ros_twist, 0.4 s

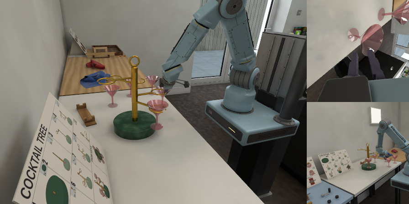R 417 -142 126, -11 -58 -81, -14 -80 59, 22. Camera 797 760 524, -30 -85 -43, -95 31 3

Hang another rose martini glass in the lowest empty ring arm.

twist: {linear: {x: -0.008, y: -0.041, z: -0.036}, angular: {x: 0.00, y: 0.00, z: 0.00}}
gripper: {position: 0.022}
